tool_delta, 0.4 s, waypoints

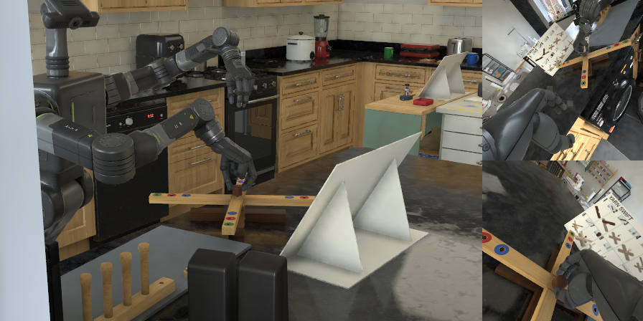R -7 530 1748, 0 100 -3, 99 -1 -10, 20, tips 14 30 124, 24 63 125, 6 66 125, -10 43 56, -22 42 51. L -12 375 2185, 0 100 -1, -49 1 87, 49, tips 15 -15 124, 24 -79 125, 7 -79 126, -10 -40 66, -21 -39 59. Camera 625, 0 25 97, 100 -1 0

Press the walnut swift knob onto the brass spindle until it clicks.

R500499510500500500485t501520493i498491497m500488496r500499500l501499500 L500500500500500500501t500501500i500500500r500500500l500500500
